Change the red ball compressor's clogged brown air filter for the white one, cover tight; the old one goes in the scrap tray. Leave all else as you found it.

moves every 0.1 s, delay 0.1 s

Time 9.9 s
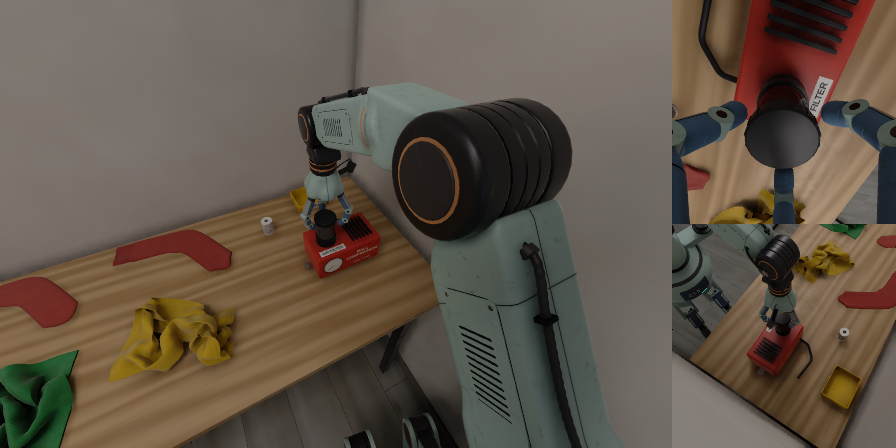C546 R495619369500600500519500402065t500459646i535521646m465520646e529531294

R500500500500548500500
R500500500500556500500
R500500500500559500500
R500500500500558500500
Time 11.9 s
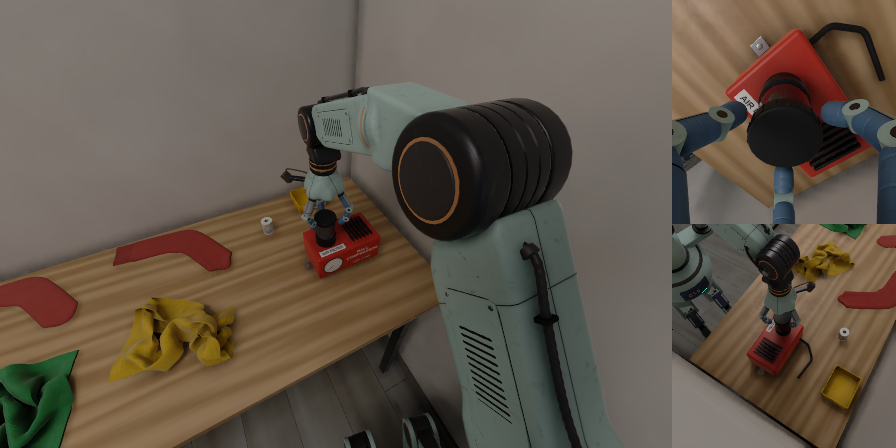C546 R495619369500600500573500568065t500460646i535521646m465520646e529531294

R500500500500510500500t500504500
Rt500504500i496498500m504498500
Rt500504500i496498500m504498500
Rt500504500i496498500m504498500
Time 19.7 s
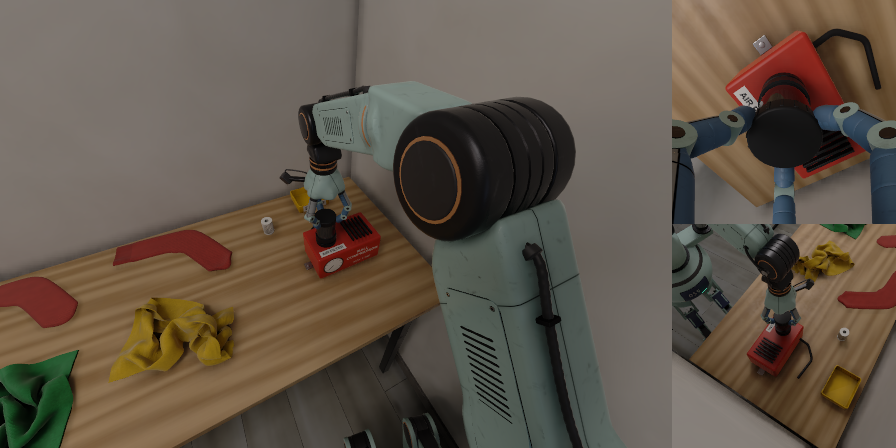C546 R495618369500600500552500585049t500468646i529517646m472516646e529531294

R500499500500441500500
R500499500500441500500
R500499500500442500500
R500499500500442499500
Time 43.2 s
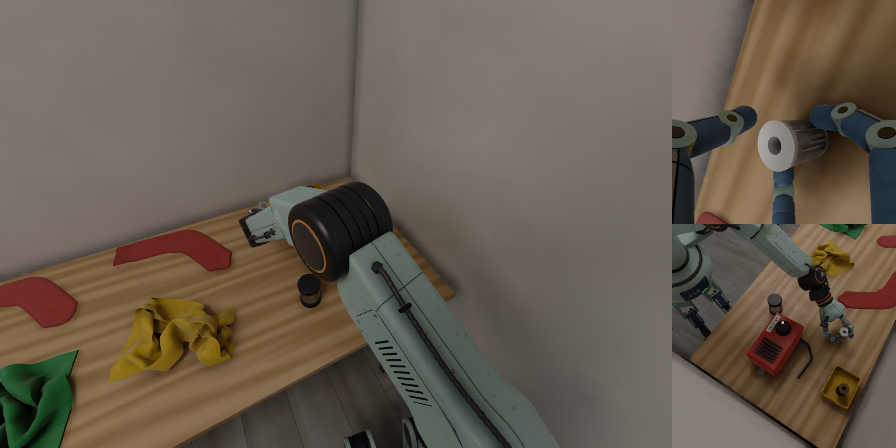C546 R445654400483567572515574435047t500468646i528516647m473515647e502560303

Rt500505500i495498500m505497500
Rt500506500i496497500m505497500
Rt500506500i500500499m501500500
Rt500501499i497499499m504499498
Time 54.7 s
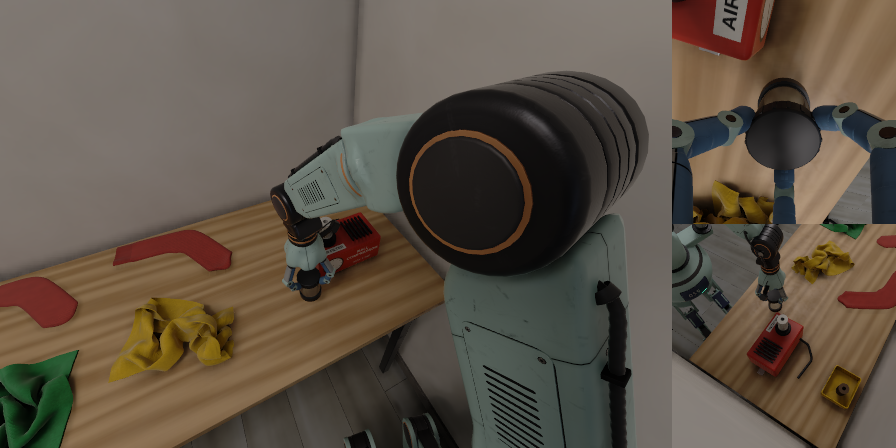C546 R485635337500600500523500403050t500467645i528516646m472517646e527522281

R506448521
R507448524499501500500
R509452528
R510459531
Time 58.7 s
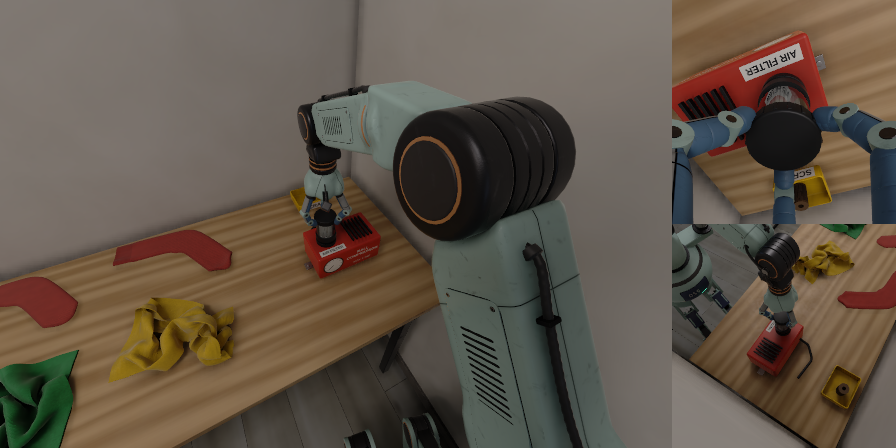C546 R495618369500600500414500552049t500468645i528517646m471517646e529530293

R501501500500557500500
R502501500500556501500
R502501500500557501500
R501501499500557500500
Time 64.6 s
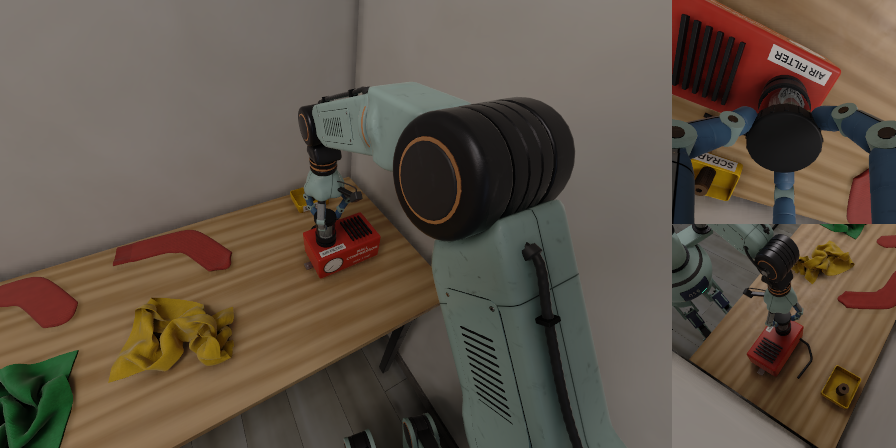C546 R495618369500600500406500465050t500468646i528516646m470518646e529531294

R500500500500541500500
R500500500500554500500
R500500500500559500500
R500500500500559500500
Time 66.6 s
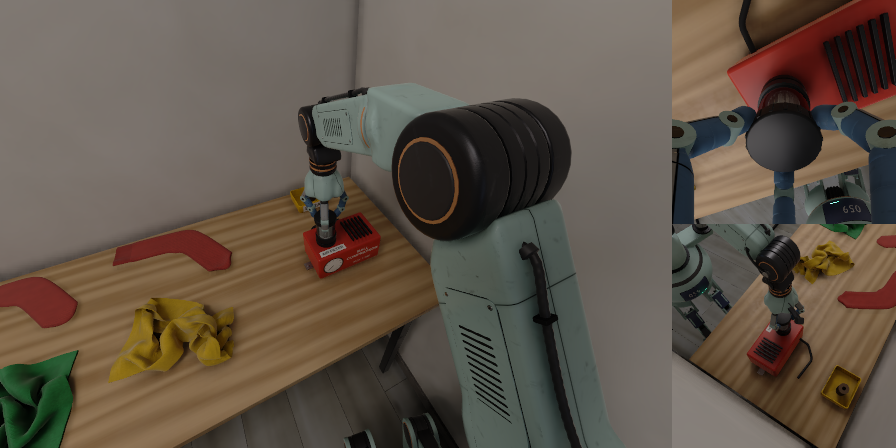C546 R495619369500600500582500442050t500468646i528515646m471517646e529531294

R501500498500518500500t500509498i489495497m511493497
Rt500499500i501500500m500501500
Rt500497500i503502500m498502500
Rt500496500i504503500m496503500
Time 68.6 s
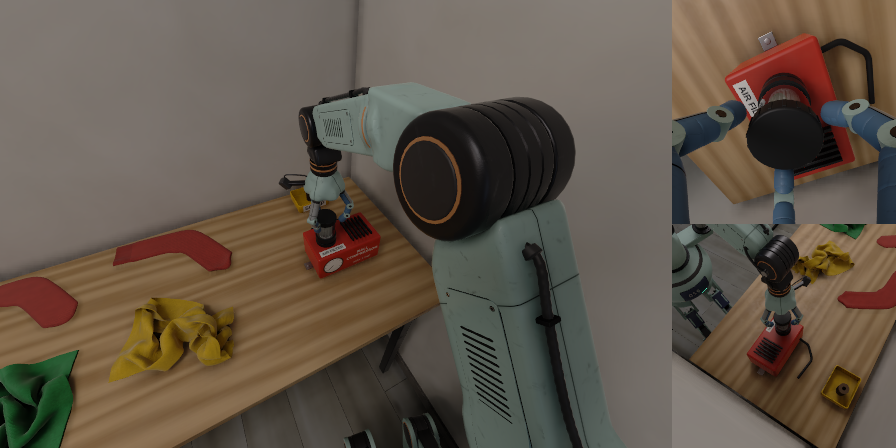C546 R495619369500600500536500593066t500459646i535521646m465521646e529531294

R500500500499441500500
R500500500500440500500
R500500500500441500500
R500500500500441500500
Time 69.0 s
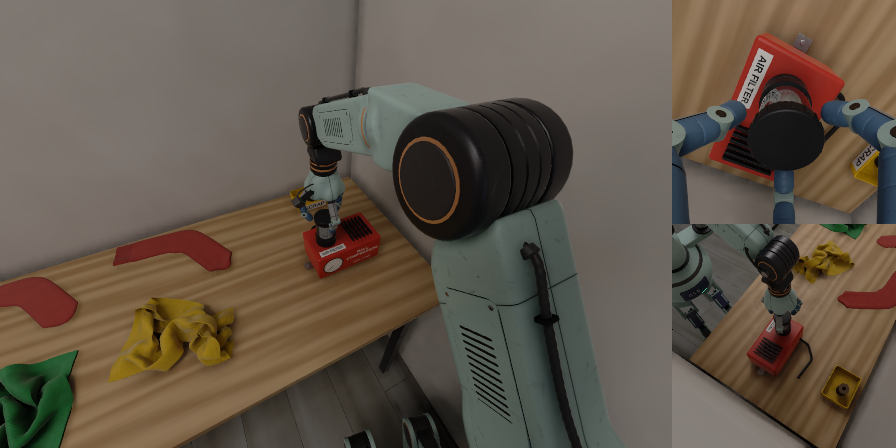C546 R495619369500600500450500587066t500459646i535521646m465521646e529531294

R500500500500441500500
R500500500500441499500
R500500500500443499500
R500500500500453500500
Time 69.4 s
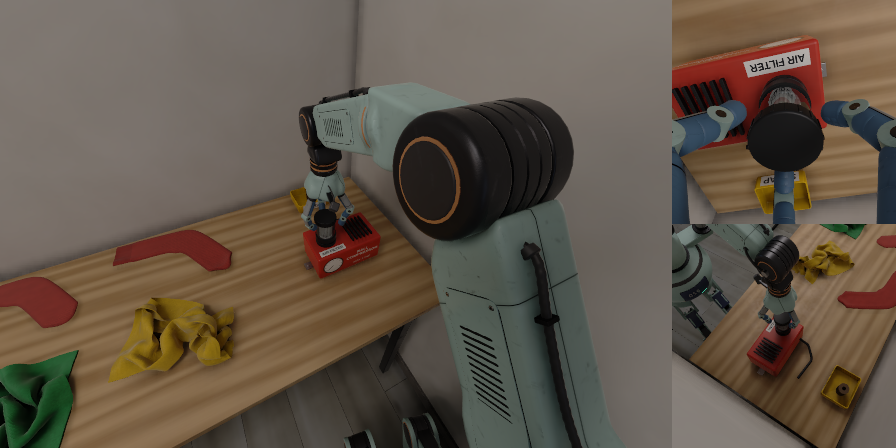C546 R495619369500600500401500516066t500459646i535521646m465521646e529531294

R500500500500466500500t500504500i496498500m504498500
R500499500500482500500
R500500500500494500500t500505500i496498500m504498500
Rt500504500i496497500m504498500
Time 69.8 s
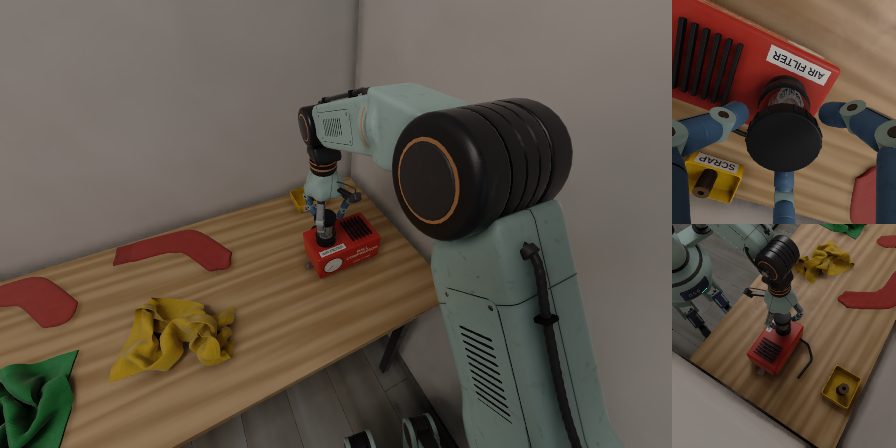C546 R495619369500600500406500465060t500461646i533519646m467519646e529531294

R500500500t500504500i496497500m500500501
Rt500504500i496498500m499500500
Rt500501500i499500500m501499500
Rt500512497i485491495m517490494
Rt500524491i471483485m532482485
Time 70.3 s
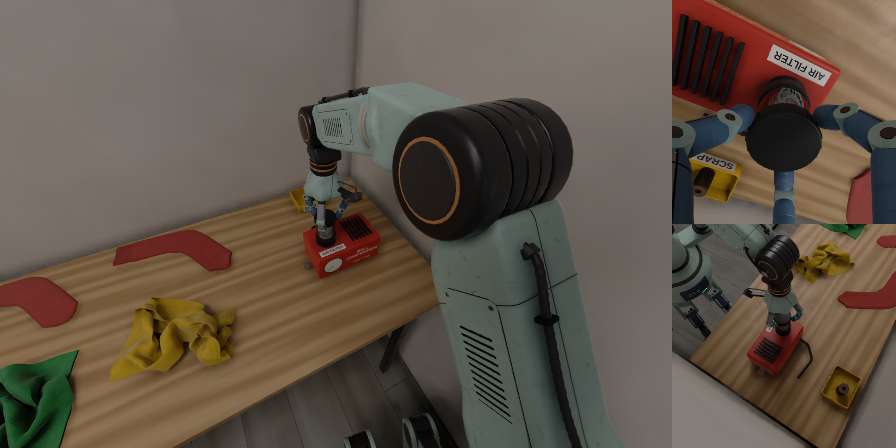C546 R495619369500600500407500464053t500466646i529517646m469518647e529531294

Rt500532485i462478476m540477476
R500500500500502500500t500531485
R500500500500513500500
R500500500500526500500
R500500500500541500500m538477477
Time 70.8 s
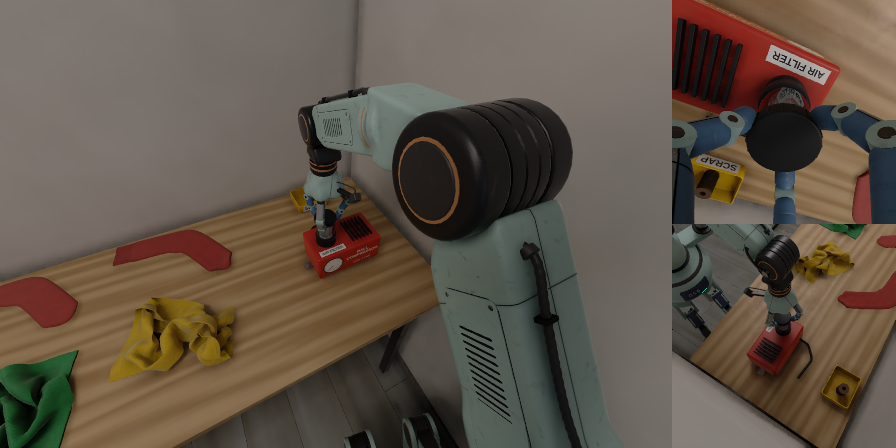C546 R495619369500600500404500472050t500468646i528516646m470518646e529531294

R500500500500553500500
R500500500500557500500
R500500500500559500500
R501500501500560500500
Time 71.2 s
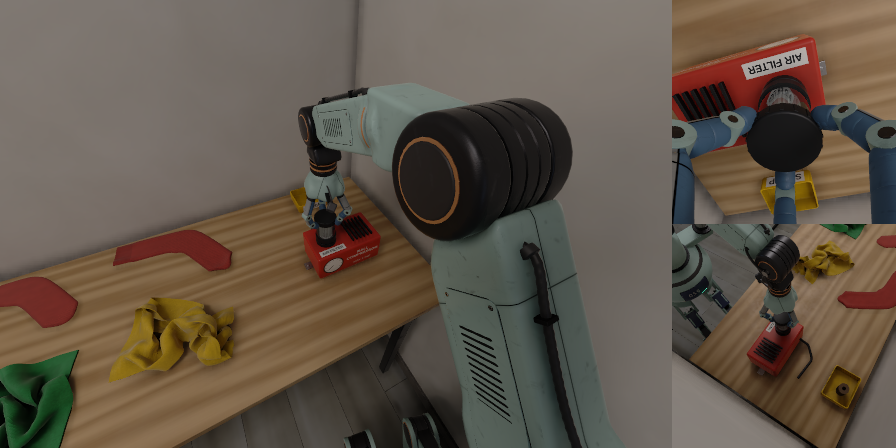C546 R495619369500600500409500542050t500468646i528516646m471518646e529531294

R501500501500560500500
R501500500500559500500t500529486i462481476m537476477
R501500500500559500500
R502500500500559500500
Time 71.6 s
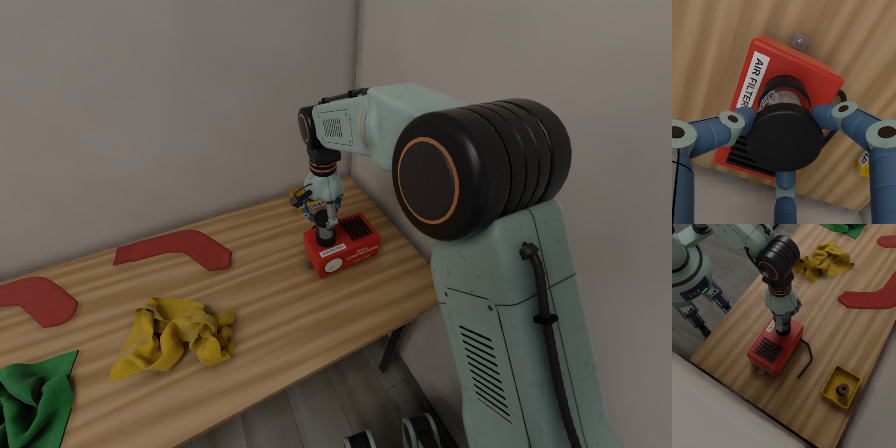C546 R495619369500600500477500597050t500468646i529515646m471518646e529531294

R502500500500559500500
R502500500500560500500
R502500500500560500500
R502501499500559500500
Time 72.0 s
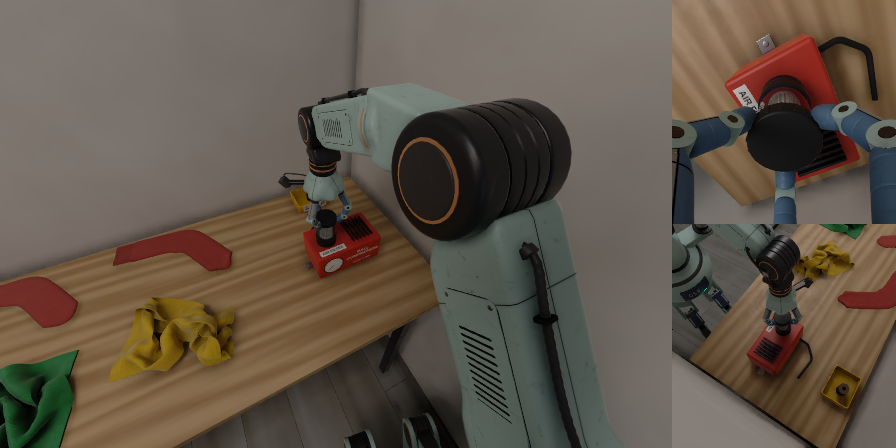C546 R494619369500600500561500579050t500468646i529515646m471518646e529531294

R502501499500558500500i461482476m536476477
R502500499500560500500
R502501499500560500500
R502501498500560500500
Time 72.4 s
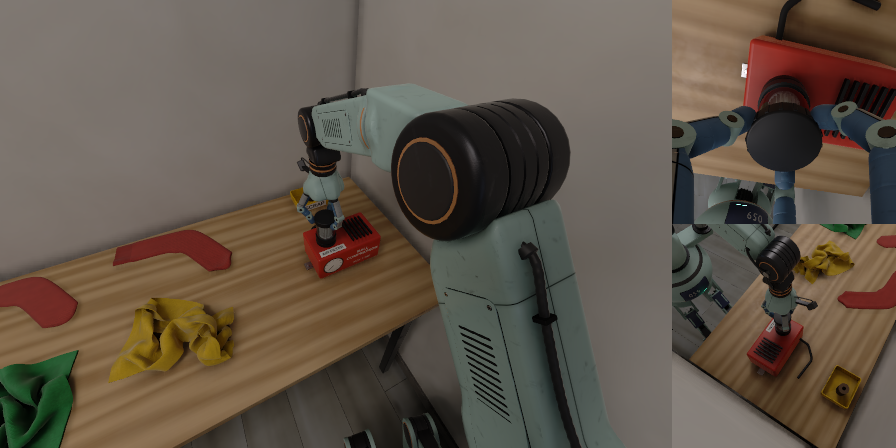C546 R494619369500600500600500503050t500468646i528515646m471518646e529531294

R502501498500557500500
R501501498500547500500
R501501498500534500500t500524490i470486484m529482485
R501500498500518500500t500508498i489495497m511493497
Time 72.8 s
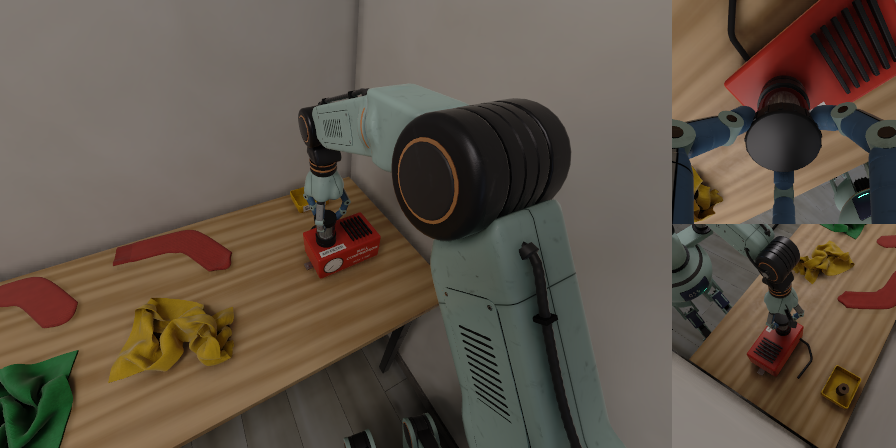C546 R495619370500600500571500429050t500467646i528515646m470517646e529531294

Rt500499500i501500500m499501500
Rt500497500i502502500m498502500
Rt500496500i504503500m496503500
Rt500495500i506505500m495503500
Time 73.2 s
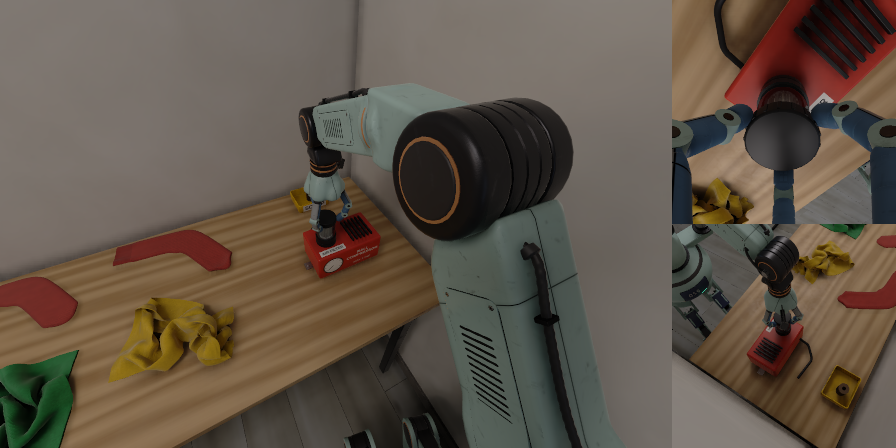C546 R495619369500600500558500419054t500464646i530515646m469518646e529531294

R500500500500500500500t500495500m497502500
R500500500500498500500t500498500i503503500
R500500500500488500500
R500500500500475500500
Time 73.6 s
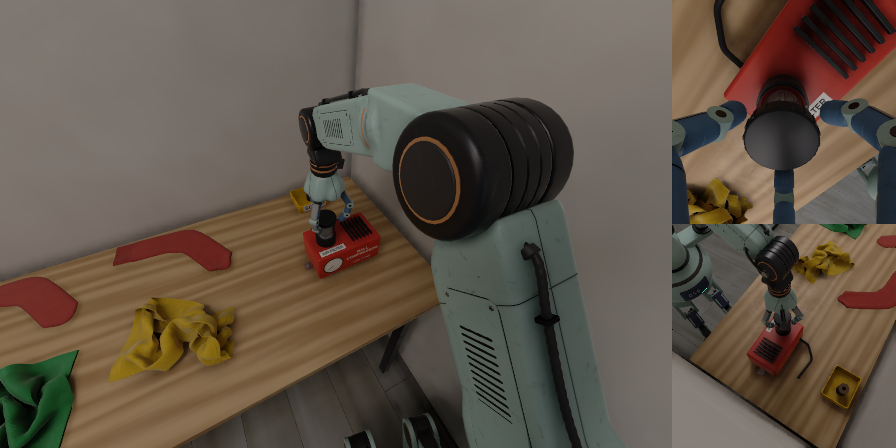C546 R495619369500600500559500419066t500459646i535520646m465520646e529531294

R500500500500460500500
R500500500500448500500
R500500500500443499500
R500500500500442499500
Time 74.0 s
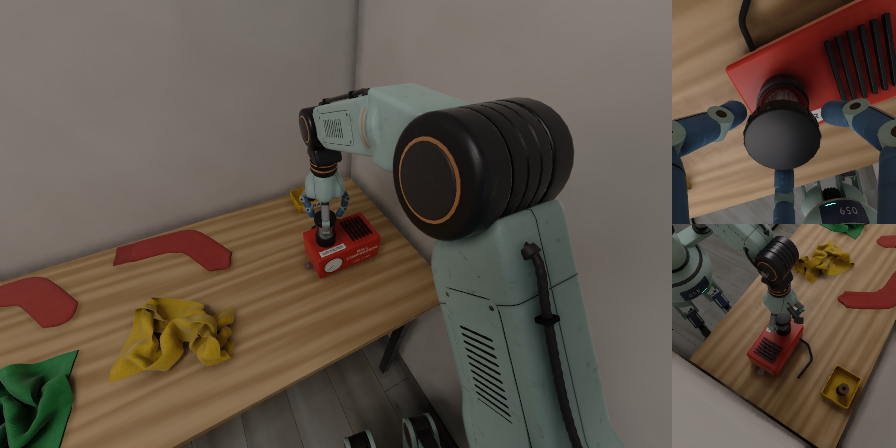C546 R495619369500600500593500463066t500459646i536520646m465520646e529531294

R500500500500443500500
R500500500499442500500
R500500500500441500500
R500500500500442500500
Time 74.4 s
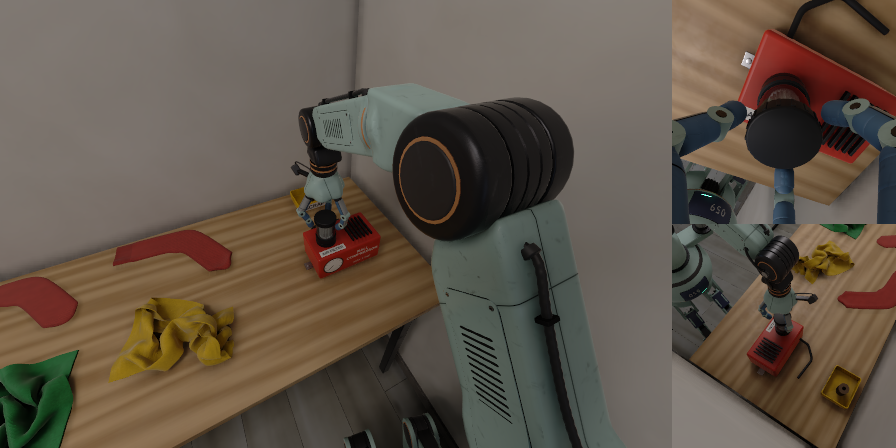C546 R495619369500600500588500548066t500459646i536521646m465520646e529531294

R500500500500442500500
R500500500500442500500
R500500500500442499500
R500500500500441499500
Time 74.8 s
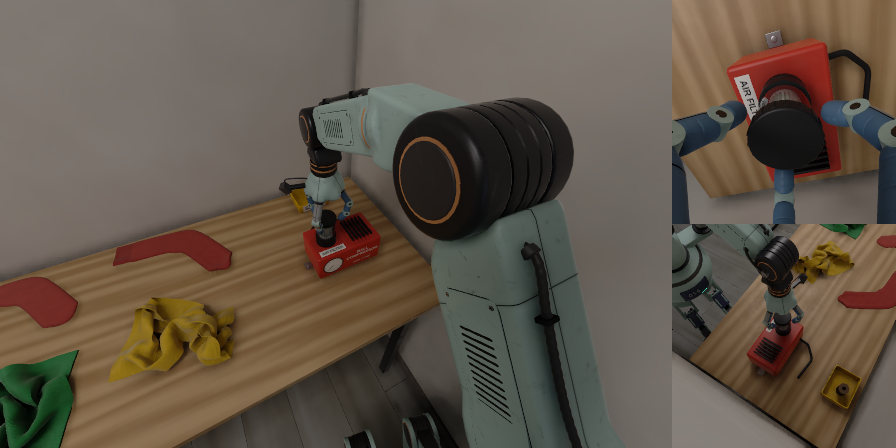C546 R495619369499600500520500598066t500459646i536521646m465520646e529531294

R500500500500442500500
R500500500500442500500
R500500500500442499500
R500500500500442499500
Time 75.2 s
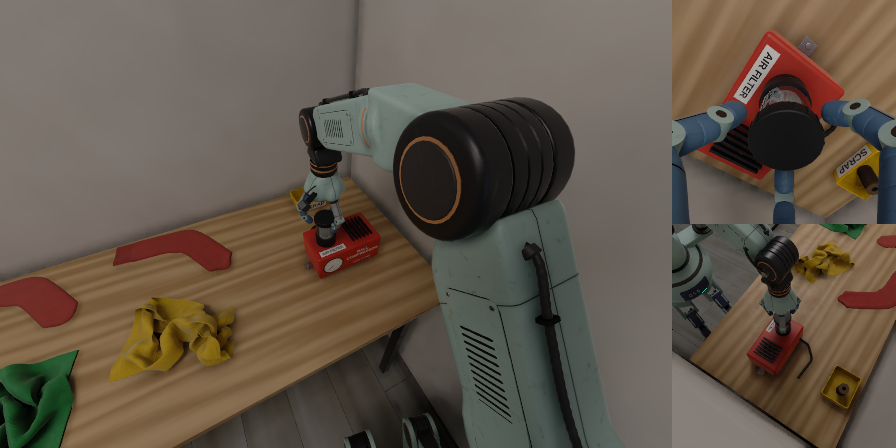C546 R495619369500600500437500578066t500459646i536521646m465520646e529531294

R500500500500442500500
R500500500499442500500
R500500500500441499500
R500500500500441500500
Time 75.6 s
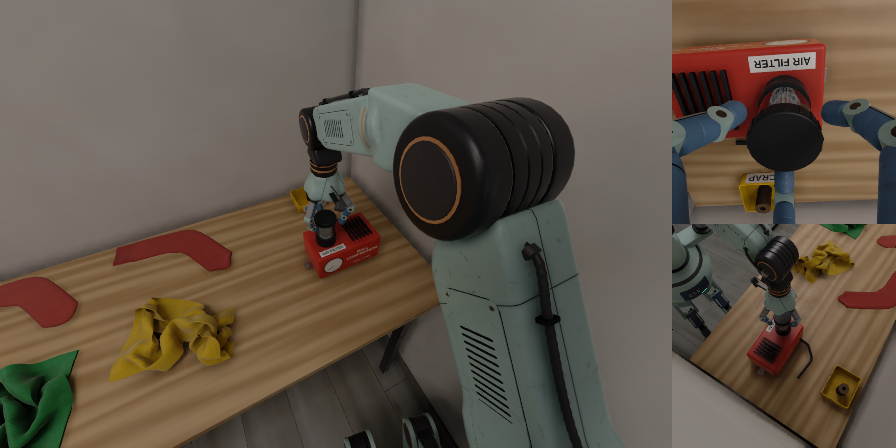C546 R495619369500600500400500503066t500459646i536521646m465520646e529531294

R500499500500442500500
R500500500500444500500
R500500500500454500500
R500500500500467500500t500504500i496498500m504498500
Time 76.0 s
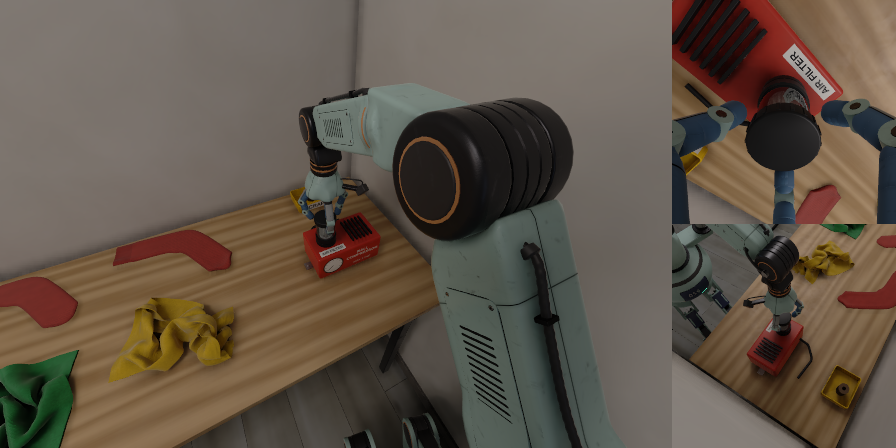C546 R495619369500600500433500426066t500459646i536521646m465520646e529531294

R500500500500482500500
Rt500504500m504498500
Rt500504500i496498500m504497500
Rt500504500
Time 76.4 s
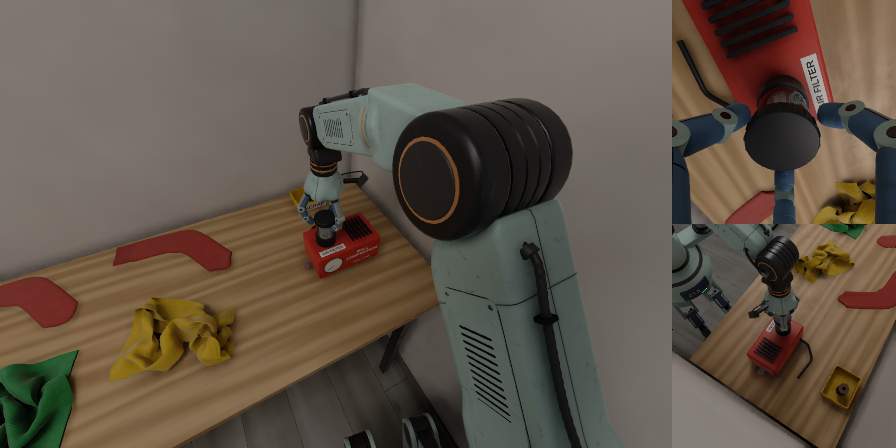C546 R495619369500600500460499408058t500463646i532519646m468519646e529531294

Rt500501500i497498500m499500500
Rt500499500i497498500
Ri500500501
Rt500513497i487492496m516491495
Rt500525491i472484486m530482486
R500500500500502500500t500533485i463478476m539477476
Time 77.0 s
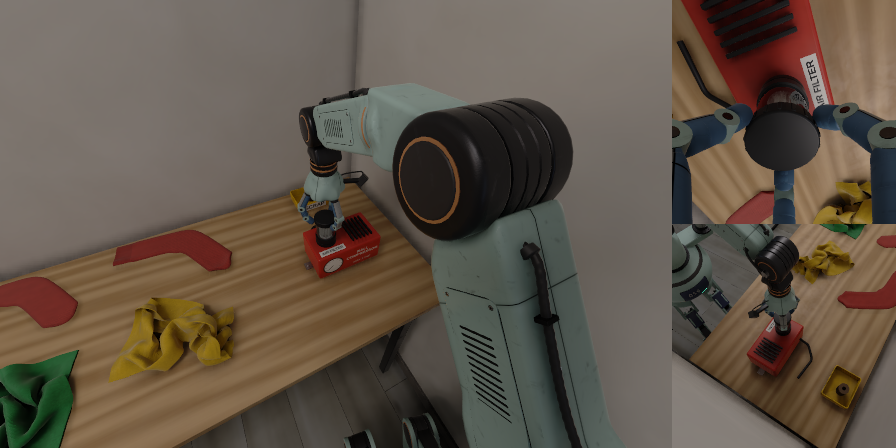C546 R495619369500600500459499409053t500465646i528517646m469518646e529531294

R500500500500512500500m538478477
R500500500500525500500t500531486
R500500500500540500500t500530486i463480477m537477477
R500500500500553500500
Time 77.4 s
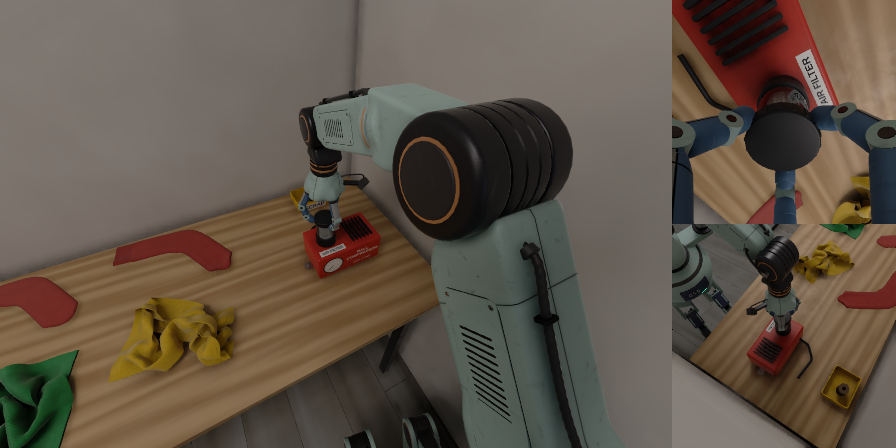C546 R495619369499600500443499418050t500467646i528515646m471518646e529531294

R500500500500558500500
R500500500500558500500
R501500500500559500500
R501500500500559500500
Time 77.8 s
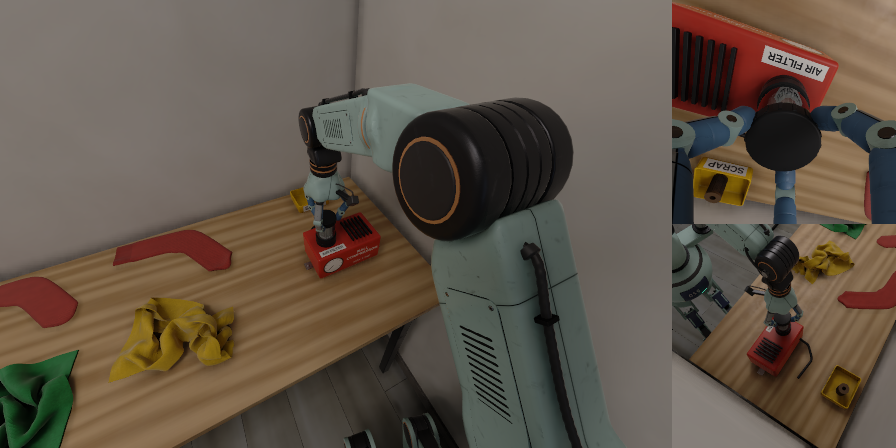C546 R495619369500600500401500486049t500467646i528516646m471518646e529531294

R501500500500559500500
R501500500500559500500
R501500500500560500500
R502500500500559500500
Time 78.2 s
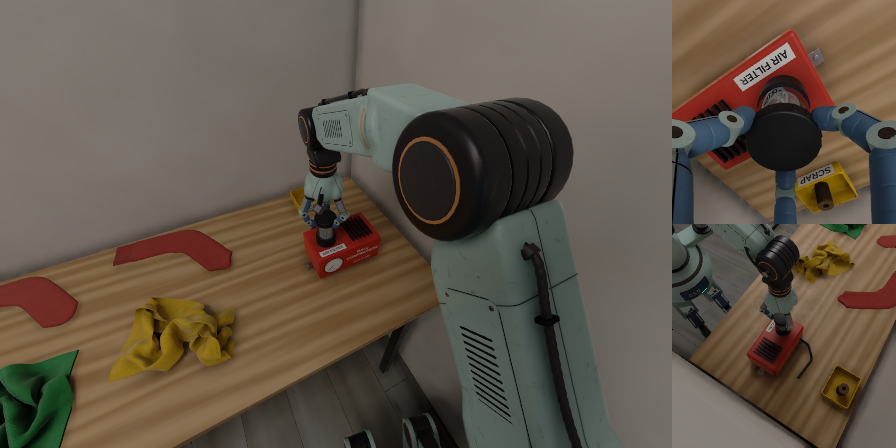C546 R494620369500600500426500568049t500468645i528516646m471518646e529531294

R502500500500559500500
R502500500500559500500
R502500500500559500500
R502500499500558501500i462481477m536475477
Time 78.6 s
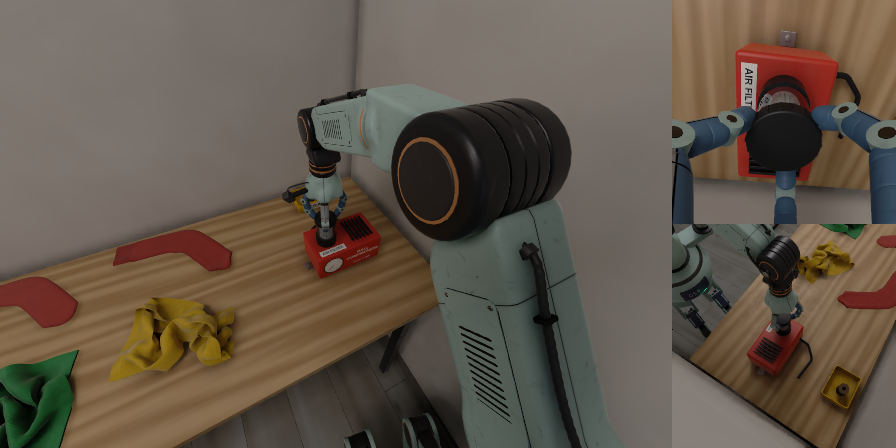C546 R494620369500600500506500600049t500468645i528516646m472518646e529531294

R502501499500558501500
R502501499499559500500
R502500499499554500500
R502500498500548500500
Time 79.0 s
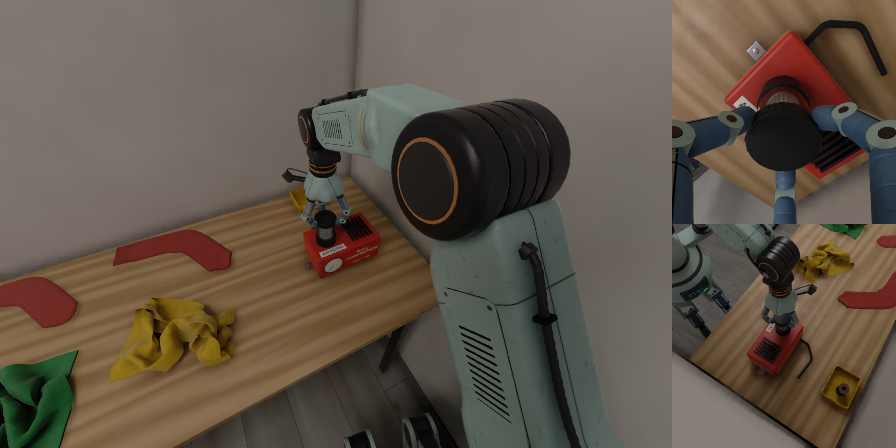C546 R494620369500600500580500560049t500468645i528516646m471518646e529531294

R502500498500541500500
R501500498500535500500
R501500499500527500500i460483477m533474478
R501500500500520500500i459486477
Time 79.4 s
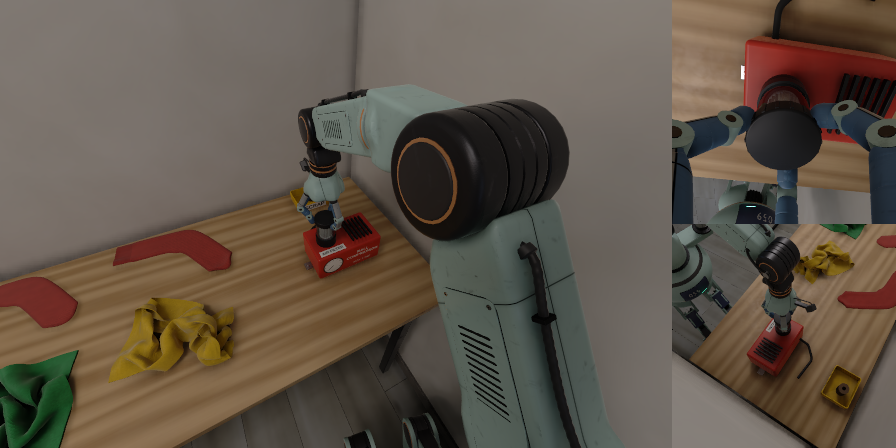C546 R495620369500600500600500502049t500467645i531513646m475520645e529531294

R501500501500512500500i455489476m526469479
Ri453492476m523467480
Ri452493476m522465480
Ri451494475m521464479
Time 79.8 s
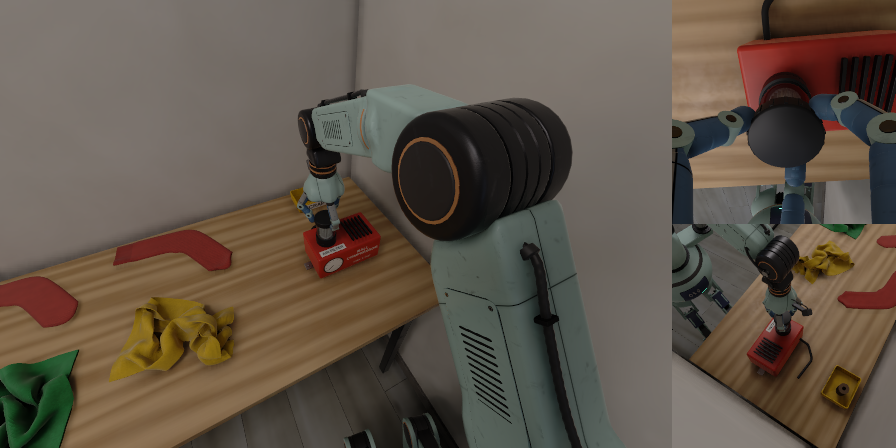C546 R495620369500600500599500486050t500467645i535510646m480523645e529531294

Rt501523491i459492482m519472485
Rt500508498i486496497m507492497
Rt500499500i501500500m499501500
Rt500497500i502502500m497501500
Rt500496500i503503500m496502500
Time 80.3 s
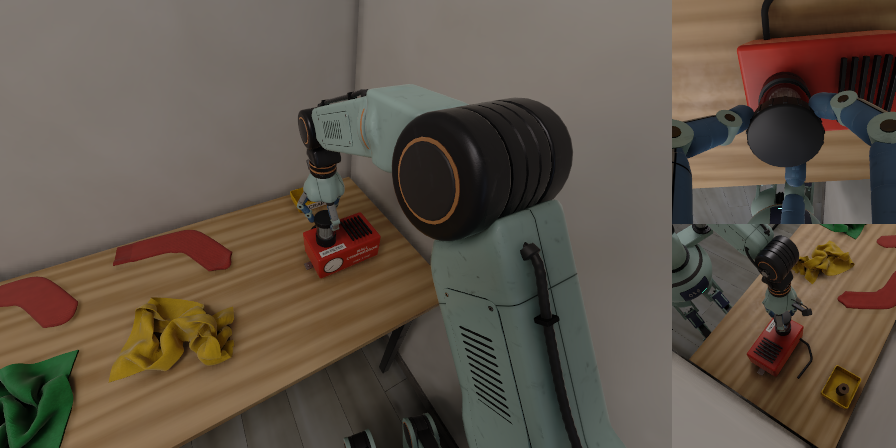C546 R495620369500600500599500486053t500465646i536509646m480524645e529531294

Rt500492500i504509500m487503500
Rt500491501i502509501m485500501
Rt500496501i500507501m489497501
Rt500496500i503506500m491498501
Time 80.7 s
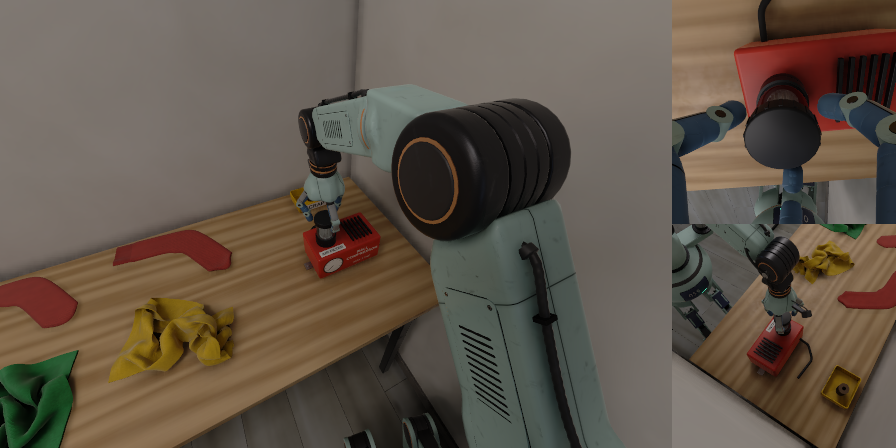C546 R495620369500600500599500483068t500457646i539517646m468526646e529531294

R500497500t500492500i507507500m490502500
R500492500i507506500
R500484499501500501500
R501478498503500501500t500498500
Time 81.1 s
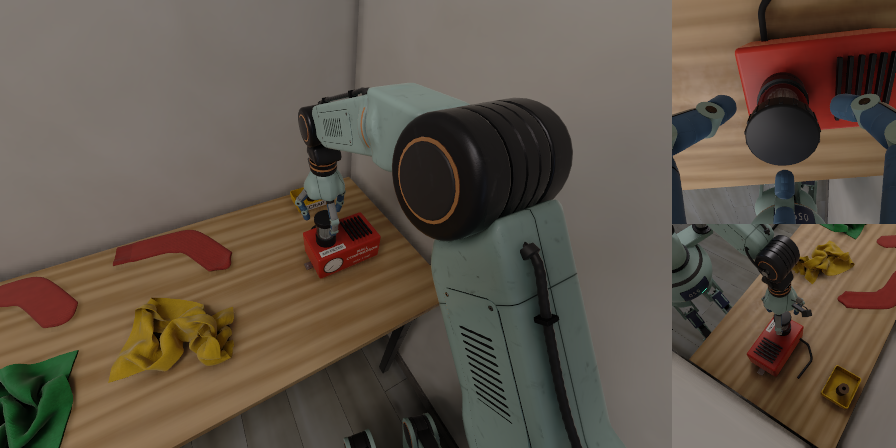C546 R495618369500600500599500483085t500449647i544524647m457526646e529531294

R503473495506500502500
R504471491509500504500
R505470486514500506500
R507472484517500507500
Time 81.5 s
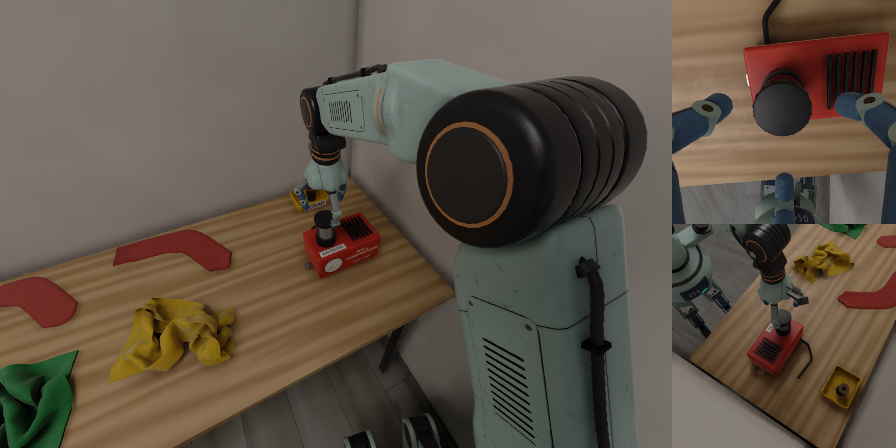C546 R496607367496600509598505483089t500447647i546526647m455527646e533524285

R507477484516499507500
R505482486514499507500
R503488491510500505500
R502492494506500503500
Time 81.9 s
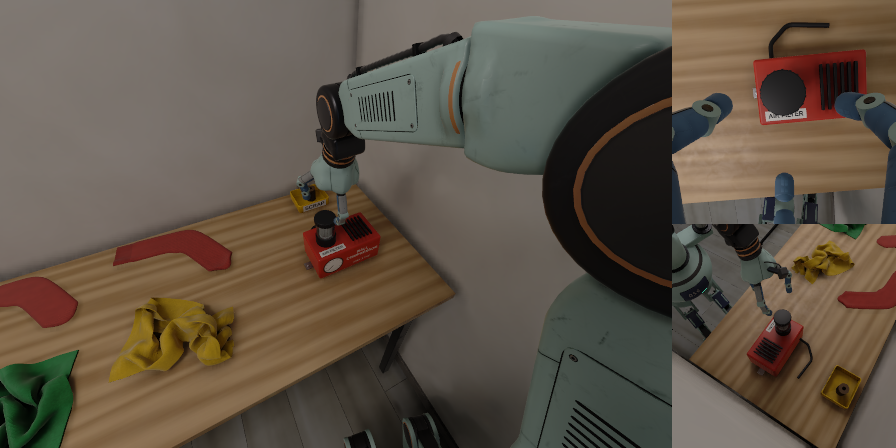C546 R498597361486594532597519487089t500447647i546526647m455527646e541513267

R501497498503500501500
hold
R500500500
hold
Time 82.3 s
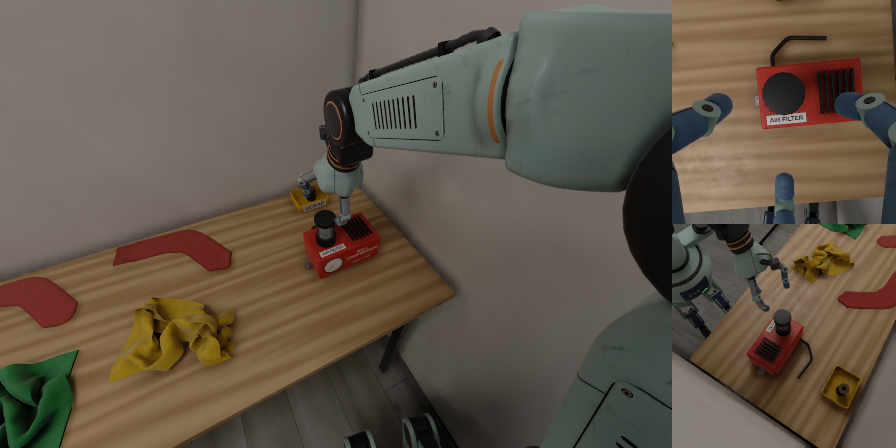C546 R499595360484591538597522488089t500447647i546526647m455527646e544511262

hold
hold
hold
hold
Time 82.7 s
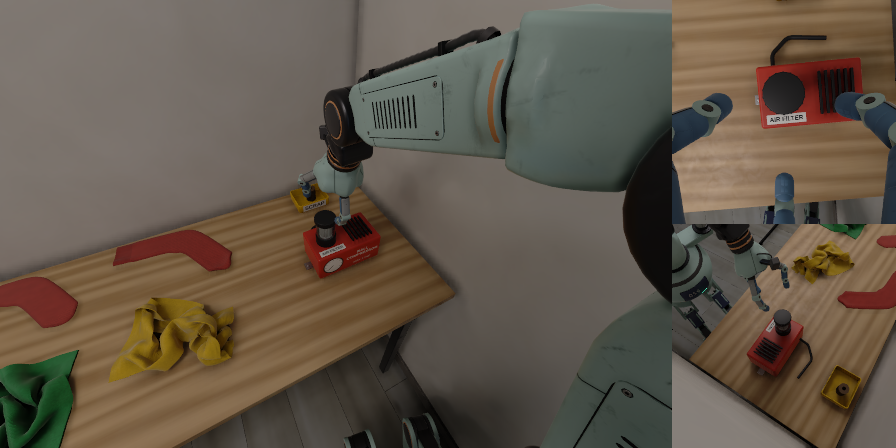C546 R499595360484591538597522488089t500447647i546526647m455527646e544511262

hold
hold
hold
hold
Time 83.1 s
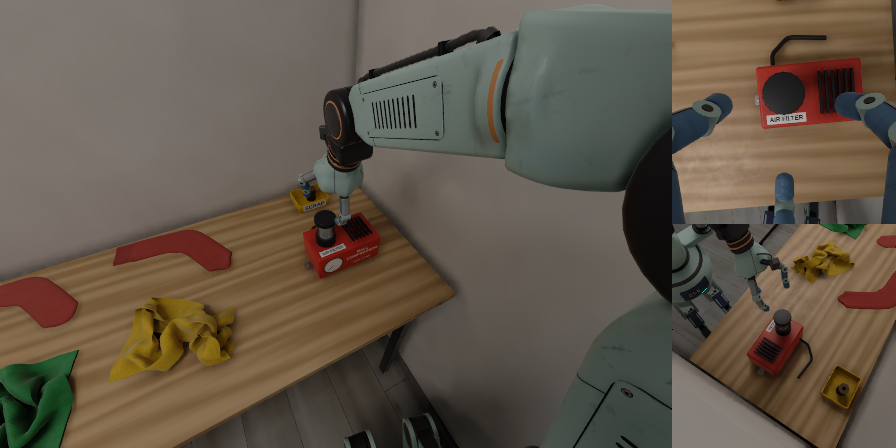C546 R499595360484591538597522488089t500447647i546526647m455527646e544511262

done
